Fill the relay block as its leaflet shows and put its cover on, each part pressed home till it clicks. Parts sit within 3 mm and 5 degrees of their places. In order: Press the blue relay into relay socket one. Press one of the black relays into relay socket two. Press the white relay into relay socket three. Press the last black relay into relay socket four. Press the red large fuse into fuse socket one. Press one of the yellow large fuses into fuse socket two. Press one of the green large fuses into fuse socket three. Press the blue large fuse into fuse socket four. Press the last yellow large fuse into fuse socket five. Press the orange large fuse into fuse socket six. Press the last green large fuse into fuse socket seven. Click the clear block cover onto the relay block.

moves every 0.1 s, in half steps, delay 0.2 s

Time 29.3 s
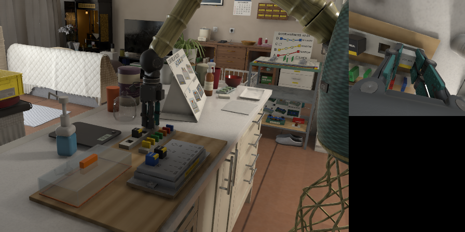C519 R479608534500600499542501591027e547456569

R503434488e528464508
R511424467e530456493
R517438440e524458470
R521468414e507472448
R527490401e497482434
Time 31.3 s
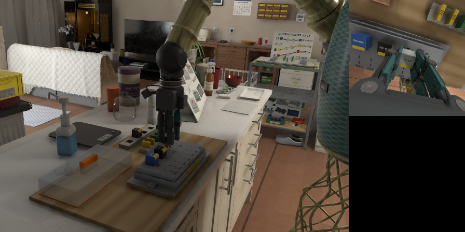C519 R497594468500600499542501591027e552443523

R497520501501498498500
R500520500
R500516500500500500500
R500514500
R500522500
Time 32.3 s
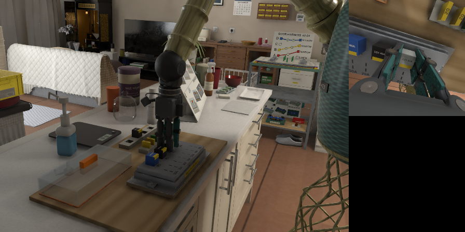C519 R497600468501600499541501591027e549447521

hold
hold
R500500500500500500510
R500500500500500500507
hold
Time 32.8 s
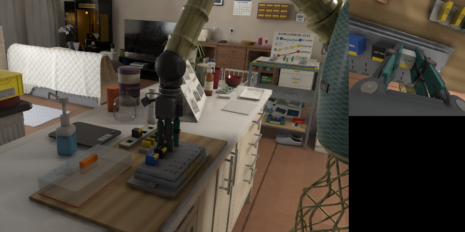C519 R497600468501600499541501591032e549447521

hold
R499484502
R498456503e517476522
R484446525e515476543
R462462561e501490562
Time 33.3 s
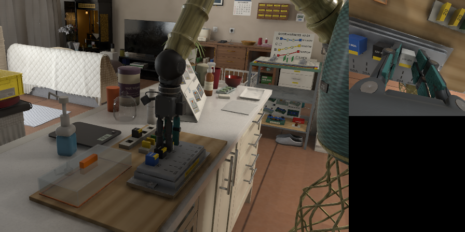C519 R497596469501600499541501591034e551444523

R443486587e489508574
R437498595e485518573
R439502594e484522570
R441498590e486522567
R442508591e485526561
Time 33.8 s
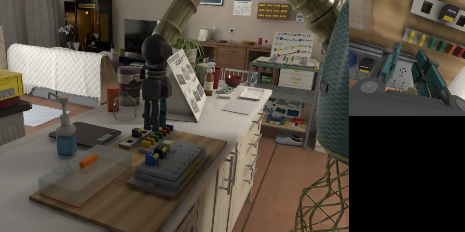C519 R483591490501600499541501591034e549446542

R441520590e483534558
R450534575e479538544
R469546549e477538521
R486540522e482528505
R497522505e492512497
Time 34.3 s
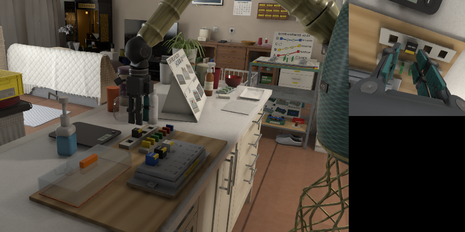C519 R469598511501600499541501591034e544456555

R498504499e499500494
Re502498497
hold
R501506498
R501514498
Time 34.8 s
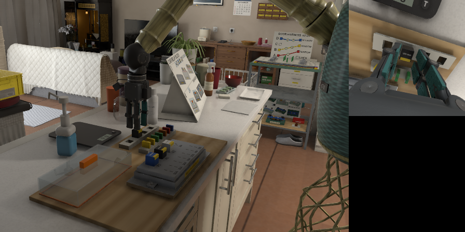C519 R469601512500600499541501591034e543458555

R501526498
R500534500
R500530500
R500516500
hold
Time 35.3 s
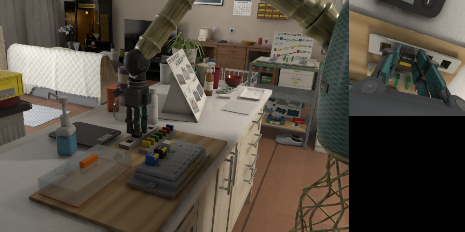C519 R469607512501600499541500591034e540461554

hold
hold
hold
R501498498500500500466
R501498498
hold
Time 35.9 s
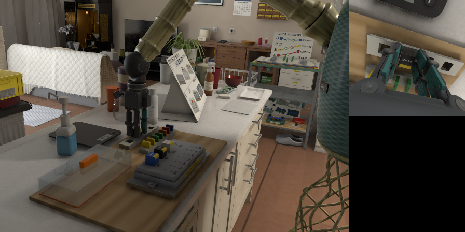C519 R469608512500600499541501591034e540461553

hold
R500484500
R500458500e516476512
R510434492e527458510
R527424477e534446498
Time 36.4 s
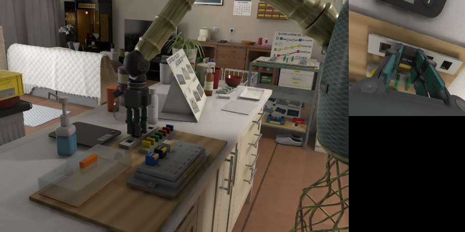C519 R469604511500600499541501591027e542459554

R544438457e536444480
R563466438e528452463
R575490427e524460451
R578498426e521466447
R576500428e521470445
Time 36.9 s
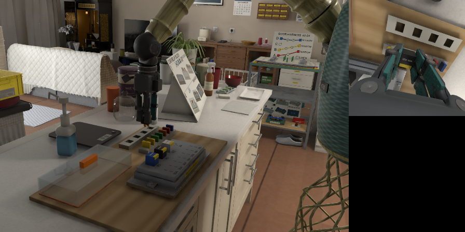C519 R482591499500600499541501591027e550445547

R576498428e522472443
R569506435e516480449
R553516450e507492455
R532520468e499502471
R513512487
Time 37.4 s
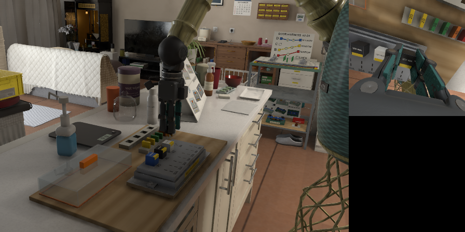C519 R501593481500600500541500591027e555439532

hold
hold
R500498500
hold
R500500500
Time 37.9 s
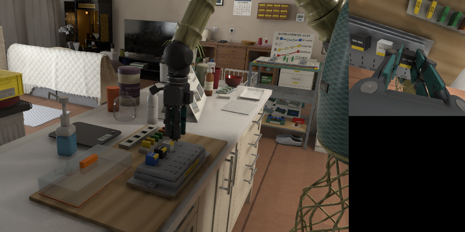C519 R502594480501600499541501591027e554440531

R500508500
R501518498
R499520497
R498516499
R500514500
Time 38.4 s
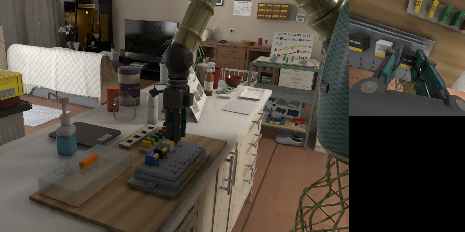C519 R502597480501600499541500591027e553441529

R500518500
R500524500
R500526500
R500514500
R500502500
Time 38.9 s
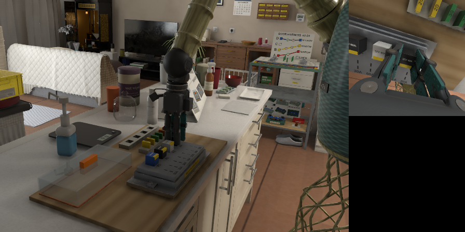C519 R502600480500600499541500591027e552443528

R500500500
hold
hold
R500500500500500500510
R500500500500500500507
hold
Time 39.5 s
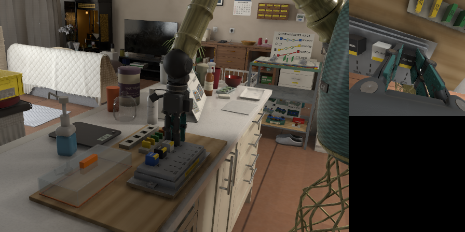C519 R502600480500600499541500591029e552443528

hold
R500484500
R500460500e516478520
R495450523e520474539
R490464560e516480560
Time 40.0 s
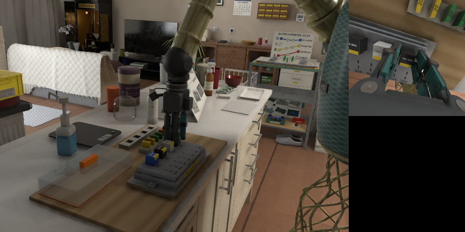C519 R502596480500600499541500591034e554441529

R487482589e510490575
R482494600e506496577
R482500600e505502574
R483502598e505504571
R484512596e502510565
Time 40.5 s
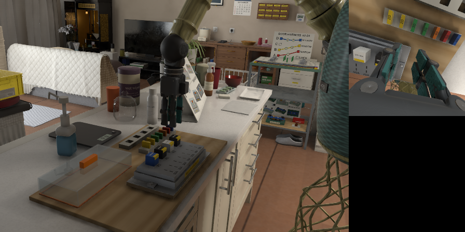C519 R498591502500600499541501591034e557438548

R483528594e494520558
R487544572e485528538
R493552541e478530512
R499542516e479522496
R501520503e488510493
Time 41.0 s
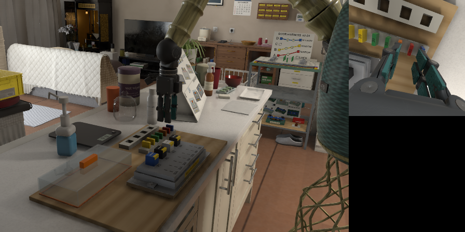C519 R495599523501600499541501591034e554444562

hold
hold
R500498500
hold
hold
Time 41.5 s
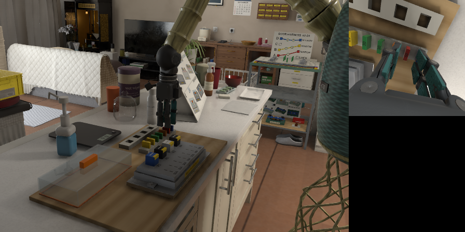C519 R495602523500600499541501591034e553445561

R499498497
hold
hold
hold
R502502501500500500480
hold
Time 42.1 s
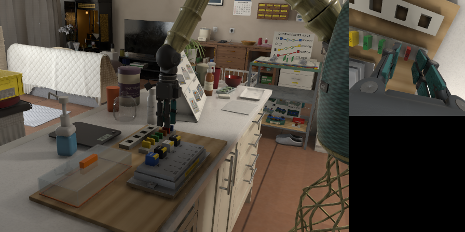C519 R494602523500600499541500591034e553445561

R500502500
R500504500
R501510498
R501516498
R498524499
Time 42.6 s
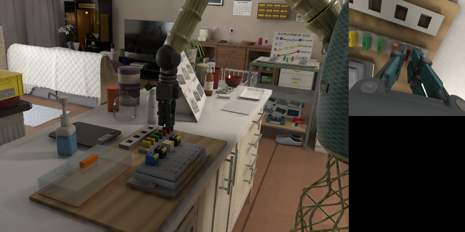C519 R495603523500600499541500591014e552446560

R500528500
R501520498
hold
hold
R500498500
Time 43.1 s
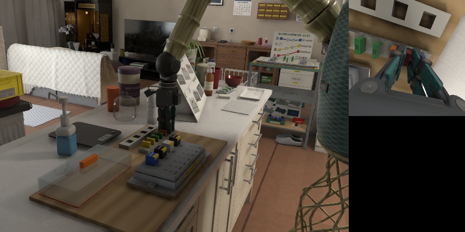C519 R495608523501600499541500591014e549449558

R500500500500500500486
hold
hold
hold
R500494500
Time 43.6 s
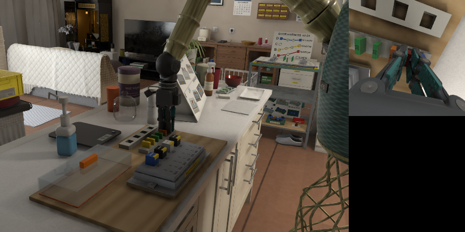C519 R495608523500600499541500591008e549449559

R500470500
R499442497e532466518
R501416487e541454517
R503410473500500500500e543452506
R503432443e528464478
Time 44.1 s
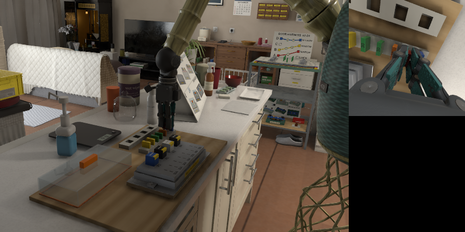C519 R494600522500600499541501591008e555442561

R503462412e508482450
R502484395e493494432
R504494389e487500428
R505498392e487504428
R505498394e488506429
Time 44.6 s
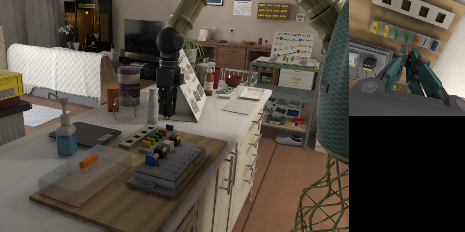C519 R495587502500600500541500591008e558437547

R506500393e491510428
R505500392e491510428
R505500392e493512429
R505498392e495514429
R505498392e497516430
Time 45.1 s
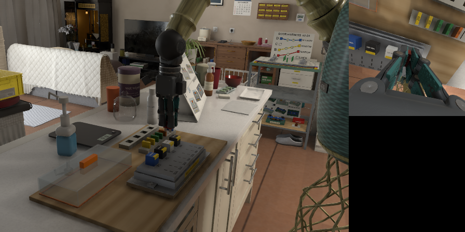C519 R497587473501600500541500591008e555439527

R503498393e497518430
R503506393e495524429
R505516399e493530429
R504532427e485536453
R502542459e472542485
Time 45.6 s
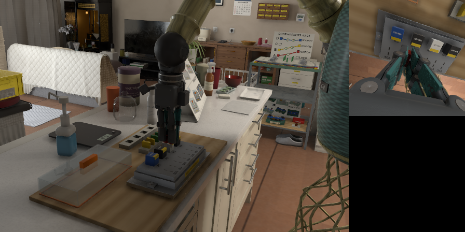C519 R498587444501600500541500591008e554445507

R500532486e476530504
R498510499e490510505
Re498500503
hold
hold
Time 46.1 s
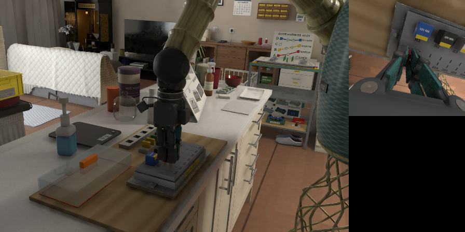C519 R498594436501600499541501591008e550451505

hold
R499500502
hold
hold
R499512502e493510503
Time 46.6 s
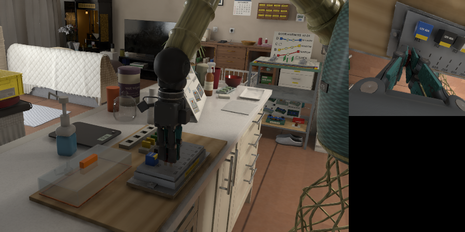C519 R498594436501600499541501591008e550451505

R502524501e484520506
R502524501e483520508
R500518500e486516508
R500516500e489516502
R499524502e490516496
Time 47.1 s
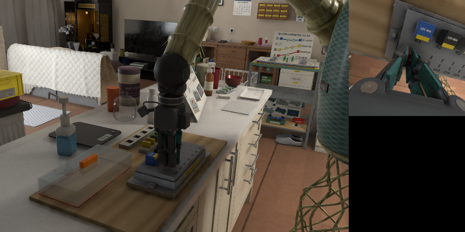C519 R498598436501600499541501591008e547454507

R499528502e491516492
R499526502e493514493
R499514502e497508493
R499502502502500501500e502500497
hold
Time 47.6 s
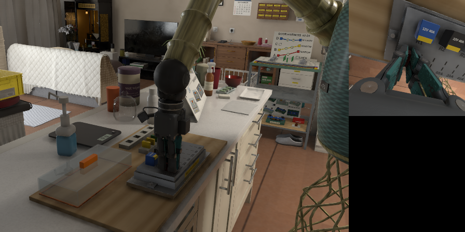C519 R499601436501600499542501591008e545457507

hold
hold
R499502502500500500510
R499502502500500500506
hold
R500498500502500501500
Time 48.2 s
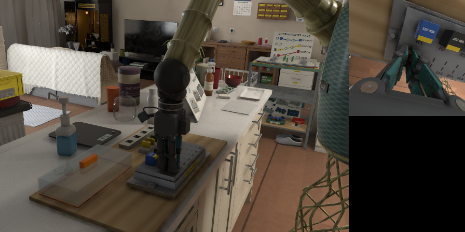C519 R498601436501600499542501591017e545457507

R500484500
R500458500
R493448522
R481458557
R470478585e494486574
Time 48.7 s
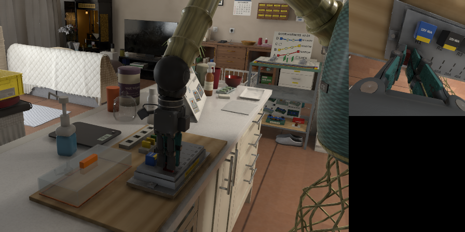C519 R498595437500600500542500591014e548452509

R465494596e489496581
R464500598e491500575
R465500596e493500571
R465500596e494500570
R465504596e495504568
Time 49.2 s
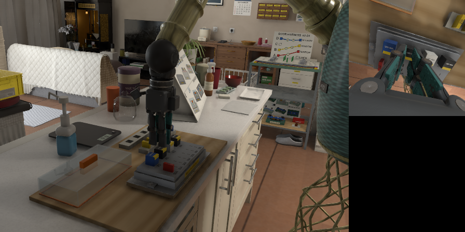C519 R489591460500600499542501591014e546450529

R466512595e494510565
R467524590e490518557
R475538569e485524538
R485550543e482528517
R493542519
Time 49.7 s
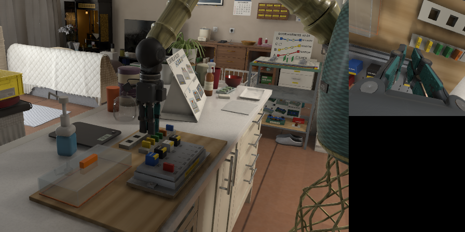C519 R480595485500600499542501591014e544454546

R498520503
hold
hold
hold
R500500500
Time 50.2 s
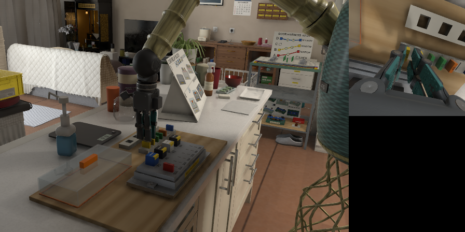C519 R479602489500600500541500591014e542457546

hold
R501498498
hold
hold
hold
R501510498
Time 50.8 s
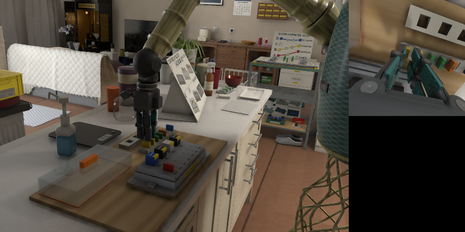C519 R479602489500600500542500591014e542457545

R501522498
R501530498
R500532500
R500522500
hold
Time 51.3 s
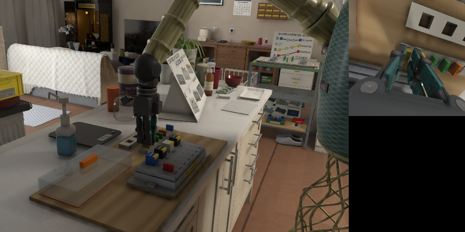C519 R479607489500600500542500591014e540460544

hold
hold
R500500500500500500486
R500500500
hold
